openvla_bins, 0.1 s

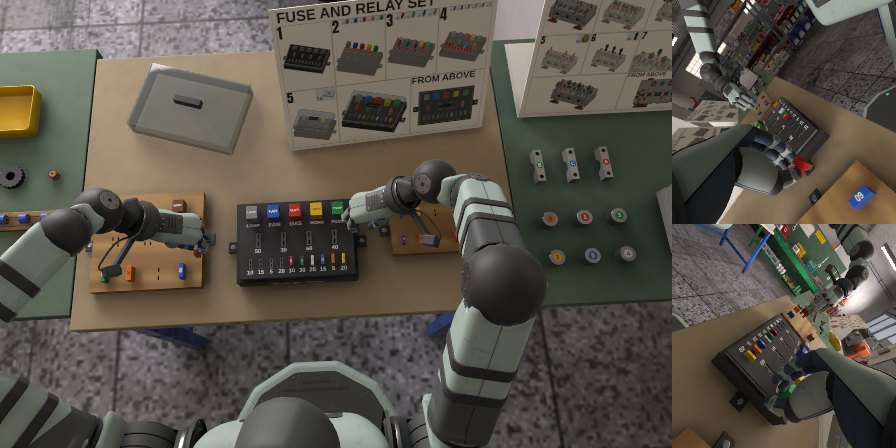R 53 3 990, -4 31 95, -100 2 -5, 14, tips 13 26 105, 20 53 105, 5 52 105, -8 34 55. L -255 40 961, 4 31 95, -100 6 2, 4, tips 13 -30 104, 20 -48 105, 5 -47 105, -8 -35 48. Base. Camera 1897, -1 -31 -95

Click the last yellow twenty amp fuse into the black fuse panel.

143 122 130 128 127 127 46 128 128 128 128 128 128 128 128 128 128 128 128 144 123 130 128 128 127 0 128 128 128 128 128 128 128 128 128 128 127 127 128 128 128
